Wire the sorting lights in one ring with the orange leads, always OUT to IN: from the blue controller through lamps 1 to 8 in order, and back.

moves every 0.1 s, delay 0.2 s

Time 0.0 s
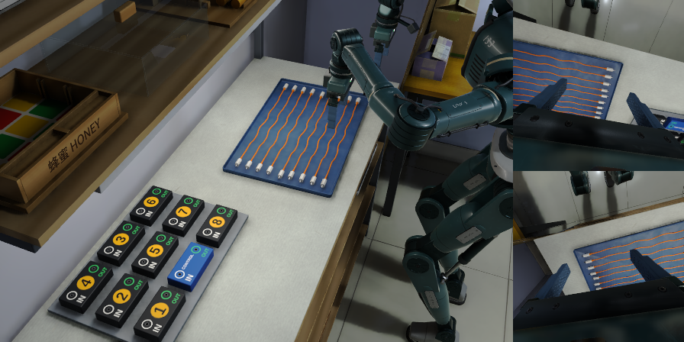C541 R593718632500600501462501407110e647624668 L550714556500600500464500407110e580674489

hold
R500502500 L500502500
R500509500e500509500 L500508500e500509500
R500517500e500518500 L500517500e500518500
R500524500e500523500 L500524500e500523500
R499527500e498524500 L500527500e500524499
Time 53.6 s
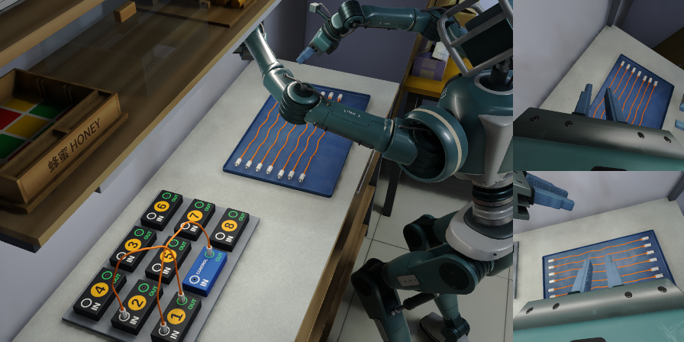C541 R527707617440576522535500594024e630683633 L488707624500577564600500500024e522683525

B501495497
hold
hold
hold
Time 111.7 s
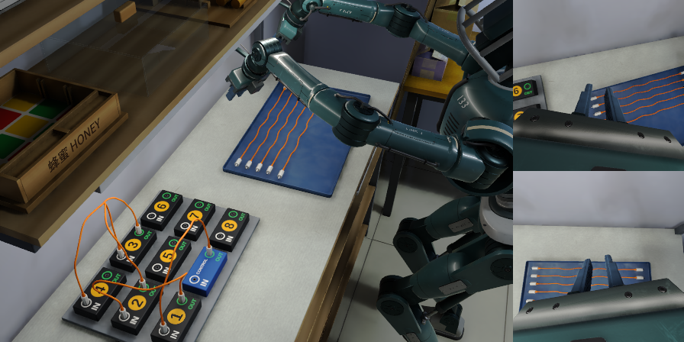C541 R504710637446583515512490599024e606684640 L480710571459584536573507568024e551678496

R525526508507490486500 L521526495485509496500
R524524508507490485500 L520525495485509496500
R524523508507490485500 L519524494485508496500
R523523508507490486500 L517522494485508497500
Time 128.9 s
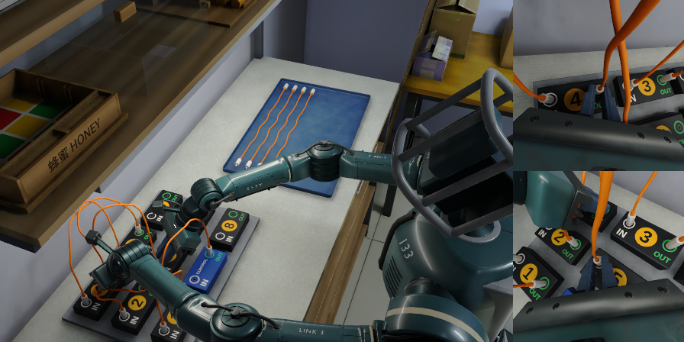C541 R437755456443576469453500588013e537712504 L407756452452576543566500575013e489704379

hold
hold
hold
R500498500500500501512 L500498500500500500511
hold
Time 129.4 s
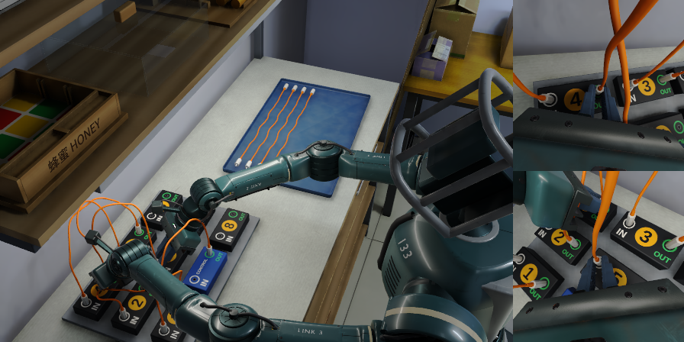C541 R437755456444577470453500588013e537711504 L407756452452576543566500575013e489704379

R500500500500500500500
hold
R501498501 L501499498
R505486507 L507486487
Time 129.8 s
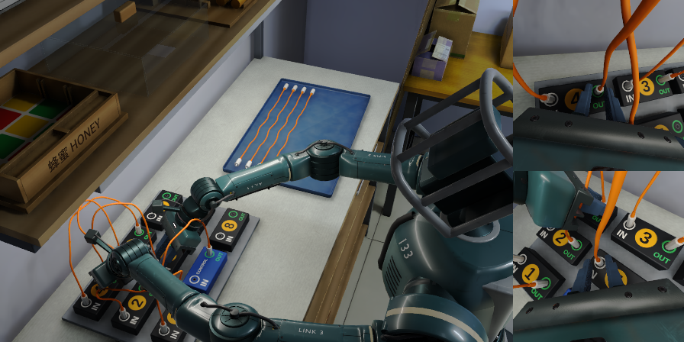C541 R437754456443576470453500588025e537711504 L407755452452577543566500575024e489703379

R508472515 L512473476
R503463520 L508463469e499472461
R495461520 L502461471e501475471
R493457513 L498457481e502480484
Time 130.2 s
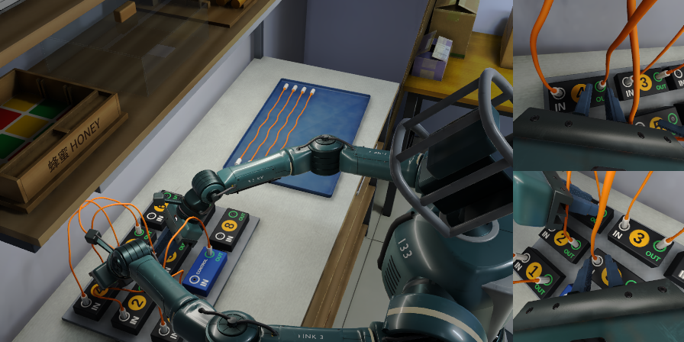C541 R439749459443576470453500588025e539709508 L410749447452576543566500575024e489699370

R497452504 L499453493
R500449499 L501449499
R501450499 L501449501499500500500
R501450499 L499450500
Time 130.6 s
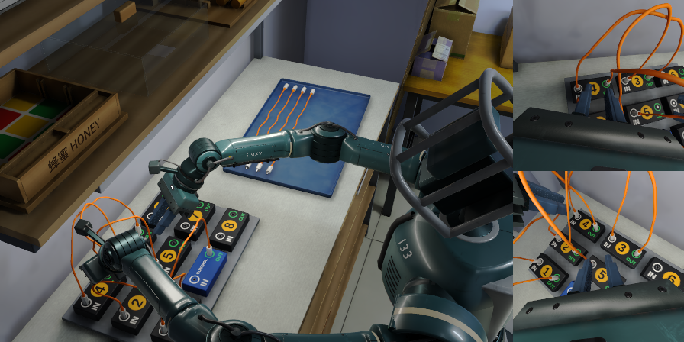C541 R437733464443577470453500588025e538699508 L410734439452576543566500575024e490689362

R502452499499500500500 L499452500
R502460499 L500459501
R501471500 L500470501
R500484499 L500484501
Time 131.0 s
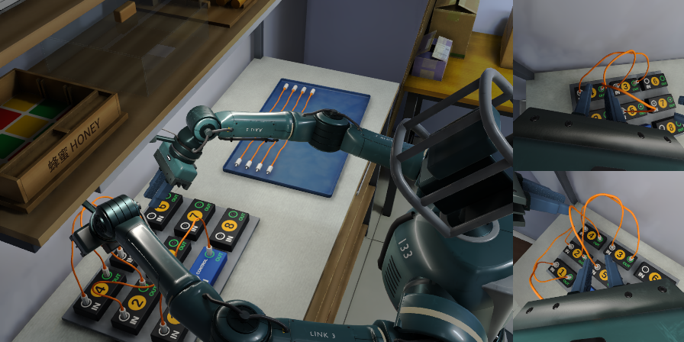C541 R438709464443577470453500588025e538688504 L411710439452577543566500575024e491681365

L499495499
hold
hold
hold
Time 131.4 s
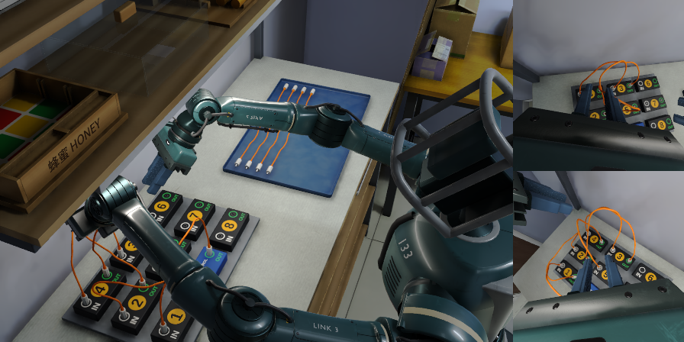C541 R438701464443577469453500588025e538684502 L411701439452577543566500575024e492677368

B500499500
B500496500
B500493499
B500491499
B500488499
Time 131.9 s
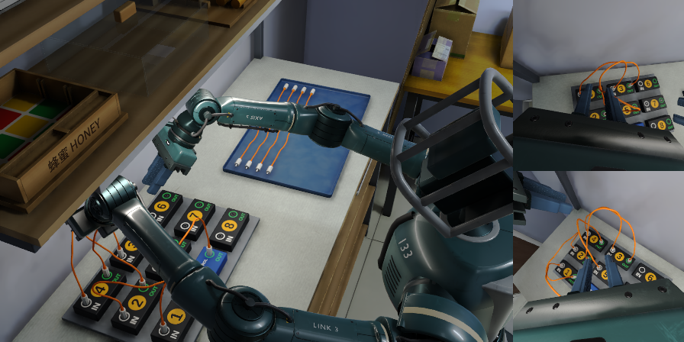C541 R438701464443577470453500588025e538684502 L411701439452577543566500575024e492677368

B500486499
B500483498
B500481498
B500478498
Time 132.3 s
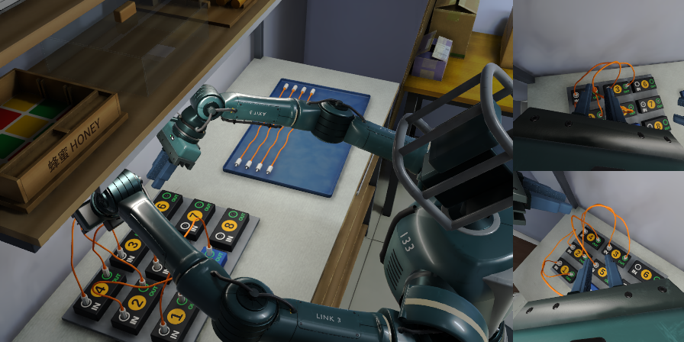C541 R440701469443577470453500588025e540684507 L413702444452577543567500575024e494677373

B500476498
B500474497
B500472497
B500471497
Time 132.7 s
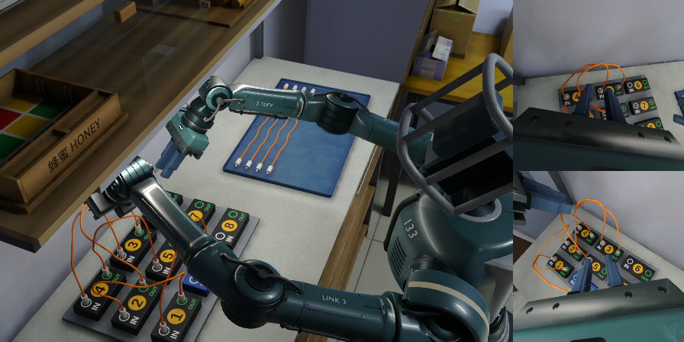C541 R444701479443577470454500589025e544684516 L416701454452577543567500574024e497677382

B500469497
B501467497
B501465497
B500463496
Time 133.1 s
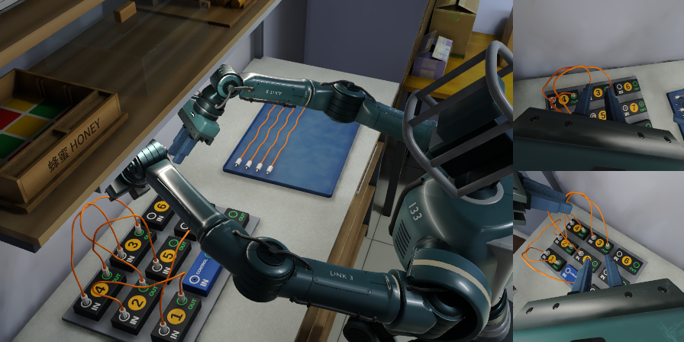C541 R448701490443577471454500589025e549684528 L421701465453577543568500574024e501677394

B500463496
B500462496
R500500500 B500461496
B500460496
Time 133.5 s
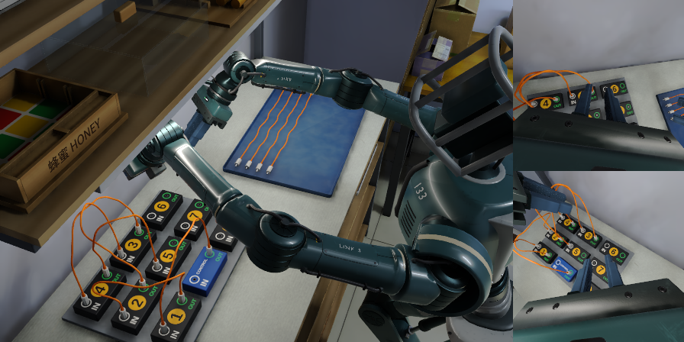C541 R455701508442577471455500589025e556684543 L428701484453577544569500573024e507677410

B500460496
B500459496
B500459496
B500459496
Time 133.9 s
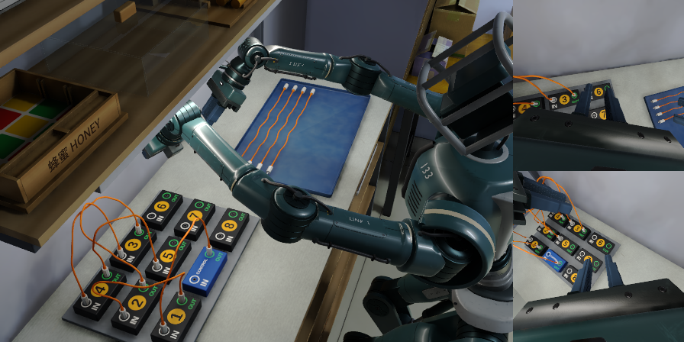C541 R462701523442577472456500590025e564684559 L434701499454577544569500572024e513677427

B500459496
B500460496
B500460496
B500461497
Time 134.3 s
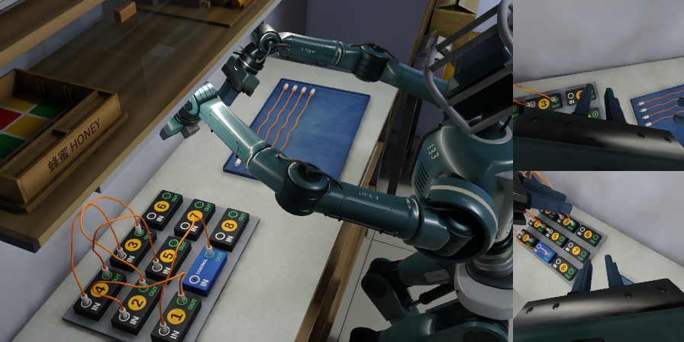C541 R471701543442577473457500591025e572684576 L442701520454577545570500571024e520677444

B501462497
B501463496
B500464496
B500465497
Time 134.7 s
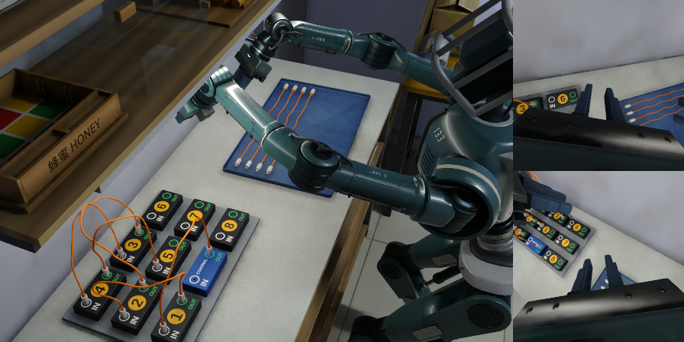C541 R477701558442577473458500591025e580684591 L449701535455577545571500571024e526677460

B500466497
B500468497
B500471497
B500473497
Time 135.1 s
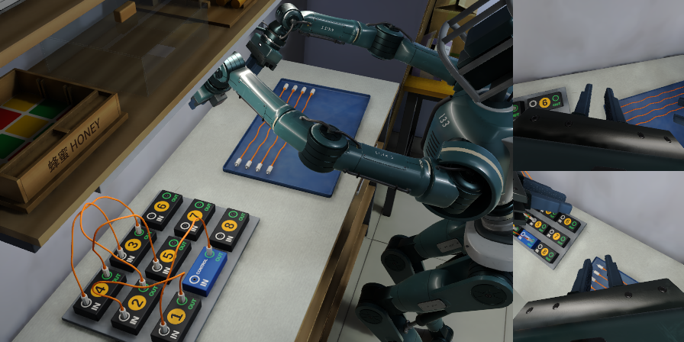C541 R485701575441577474459500591025e587684606 L456701552455577546572500570024e532677475

B500474497
B500476498
B500478498
B500481498
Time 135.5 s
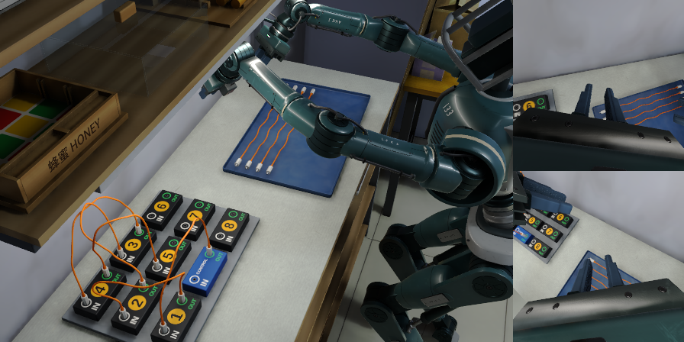C541 R491701587441577474460500592025e593684617 L462702565456577546572500569024e537677487

B500484498
B500486499
B500489499
B500491499
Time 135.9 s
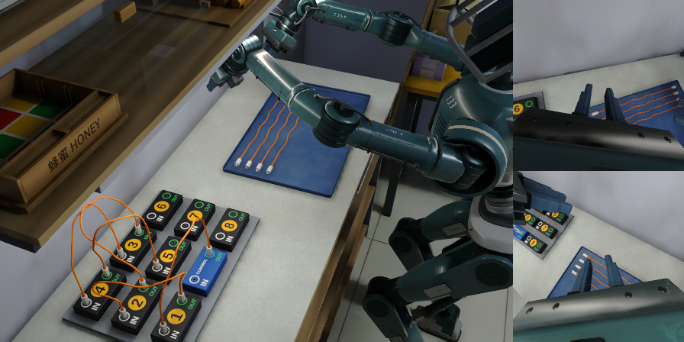C541 R495701596441577475461500592025e598684625 L466701573456577547573500569024e540677495

B500494499
B500496500
hold
hold
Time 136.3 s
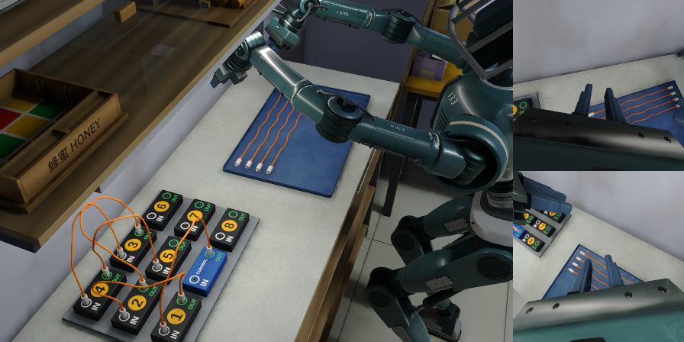C541 R497701600441577475461500592025e600684628 L468701577456577547573500568024e542677499

hold
R512515515505497495500 L511515498493504499500
R524530529510494490500 L522529496486507497500
R528536536512493488500 L525535495483509497500
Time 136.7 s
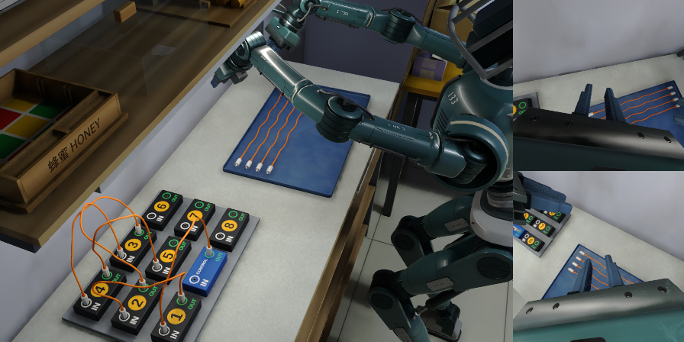C541 R497701600441577475461500592025e600684629 L468701577456577547573500568024e542677499

R527535534512493487500 L525533495482509497500
R526532533512493487500 L523532493482509496500
R526532533512493487500 L523531494483509496500
R525530531512493487500 L522530494483509496500
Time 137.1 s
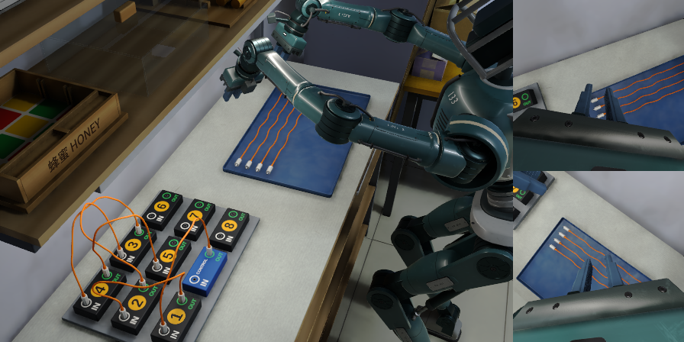C541 R507715613455588484452492587025e603687636 L477715576464588533581511558024e542678499

R524528529512493487500 L520528493483509497500
R523526529512493488500 L519526492482509497500
R522525529512493488500 L518525493482509496500
R521524527512493487500 L517523493483509496500
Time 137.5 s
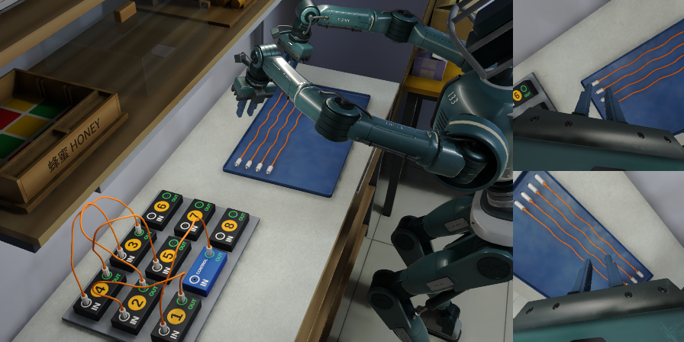C541 R517727627473596497441486580025e606689640 L487727573473595514588519543024e542680503

R520523526512493487500 L515522492483509496500
R519521525513493488500 L514521492483509497500
R518519525513493488500 L513519492483509497500
R517517523512493487500 L512517492483509497500
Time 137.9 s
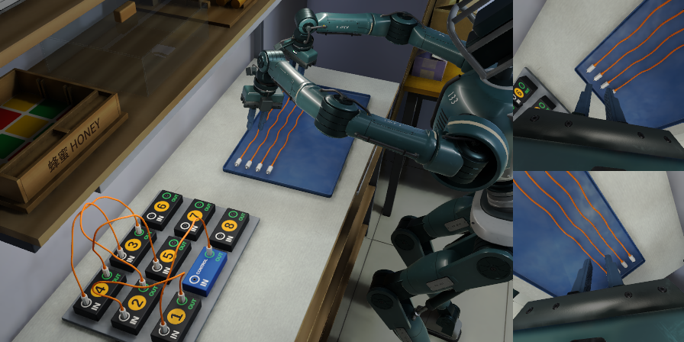C541 R526738639490599513430483570025e606692642 L494737570479597492594522525024e542682509

R516516521512494487500 L511516492483509497500
R515515520512493488500 L510515492482509497500
R514513519512493488500 L509514492482509496500
R513512518512493488500 L508512492483509496500
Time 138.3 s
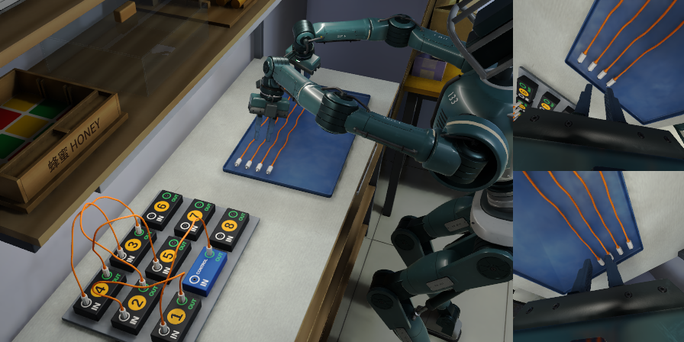C541 R532745649503596529422484560025e606694641 L499744567481595473597522509024e544685517

R512511517512493487500 L506511492483509497500
R511509516512493487500 L505510491483509497500
R510507515512493488500 L504508492483509497500
R509506514512493488500 L503506492483509497500
